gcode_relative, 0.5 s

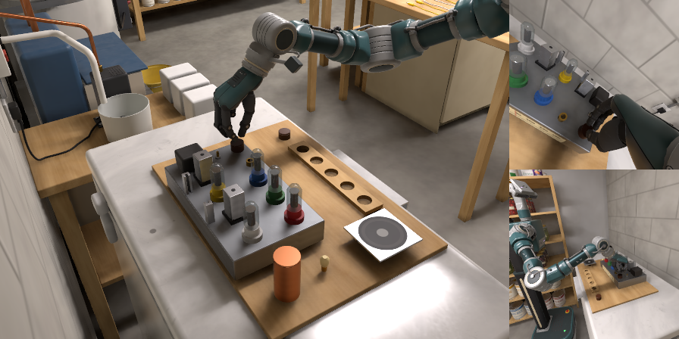R 621 -319 108, 2 1 -100, 98 17 2, 4, tips 15 38 124, 24 57 125, 6 57 125, -10 40 66, -22 39 60. Base. Camera 854 516 652, -25 -76 -60, -94 34 -4

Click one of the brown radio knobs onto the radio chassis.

G91 G1 X0.2 Y-0.1 Z-9.4 A0.0 B0.0 C0.0 S5.6
